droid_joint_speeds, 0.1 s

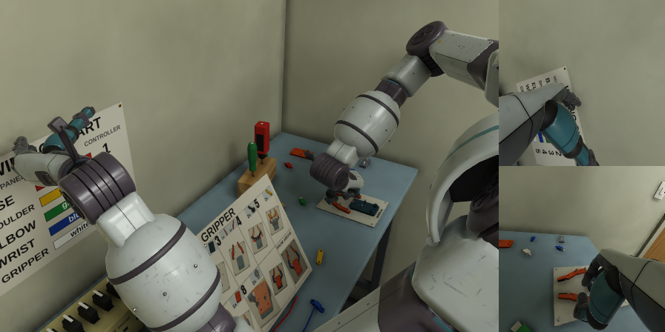R joints 90 58 -128 116 54 -97 -160, 445 -447 37, 26 -22 -94, -52 -85 6, 6, tips 24 39 133, 26 77 135, 9 54 93. L joints 36 10 10 114 33 -67 98, 781 247 496, 64 -77 9, -72 -55 43, 119, tips 21 14 152, 30 -130 154, 6 -130 154. Torso joints 562. Base. Camera 83 677 868, 45 -72 -52, -85 -53 0

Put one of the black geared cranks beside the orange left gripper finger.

[0.11, 0.05, 0.05, 0.13, 0.08, -0.13, -0.03, 0.88, 0.000, 0.000, 0.000, 0.000, 0.000, 0.000, 0.000, 0.000, 0.000, 0.00, 0.00, 0.00, 0.00, 0.00, 0.00, 0.00, 0.00, 0.000, 0.000, 0.000, 0.000, 0.000, 0.000, 0.000, 0.000, 0.000, 0.000, 0.000, 0.000, 0.00]
